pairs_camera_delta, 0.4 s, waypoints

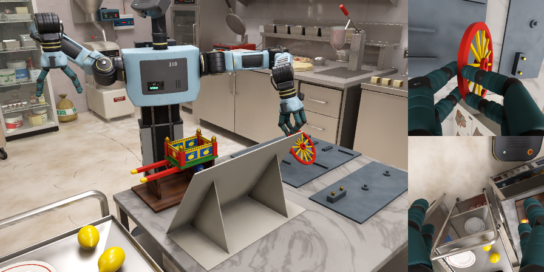R -502 -159 1190, 2 93 37, 96 -12 25, 112, tips 19 -66 131, 19 66 131, -19 66 131, -19 -66 131. L 341 -16 1266, 27 94 21, 64 -1 -77, 0, tips 19 -9 122, 19 -26 134, -19 -22 133, -19 -6 120. Base. Camera 645, -2 -93 -37

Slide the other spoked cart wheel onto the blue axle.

R: position x=+0 y=+0 z=+0 | L: position x=-155 y=+10 z=-68 rotation rx=+13.6 ry=+0.2 rz=+19.6 grip=-1 thumb thumb_x=+0 thumb_y=-3 thumb_z=-2 index index_x=+0 index_y=+9 index_z=-2 middle middle_x=+0 middle_y=+9 middle_z=-2 ring ring_x=+0 ring_y=-4 ring_z=-2 | base forward=+0 left=+0 turn_left=+0.0
